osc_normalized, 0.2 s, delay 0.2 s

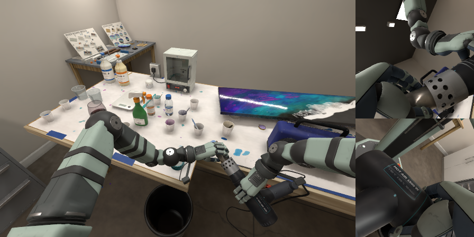R 442 -139 916, 22 2 -98, -81 56 -17, 59, tips 19 5 104, 20 83 106, 3 71 105, -11 67 104. L 515 -35 984, 36 -76 -54, -18 51 -84, 31, tips 10 -13 104, 17 -55 105, 3 -57 106, -11 -57 102. Base. Head 18 40. Camera 137 26 1468, 73 24 -65, 31 -95 0

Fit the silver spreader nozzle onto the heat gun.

[0.000, 0.000, 0.000, 0.000, 0.000, 0.000, -0.09, 0.000, 0.000, 0.000, 0.000, 0.000, 0.000, 0.000, 0.000, 0.000, 0.000, 0.000, 0.000, -0.016, -0.020, -0.012, 0.000, 0.000, 0.000, 0.62, 0.000, 0.000, 0.000, 0.000, 0.000, 0.000, 0.000, 0.000, 0.000, 0.000, 0.000, 0.000, 0.000, 0.000, 0.000, 0.000, 0.000]
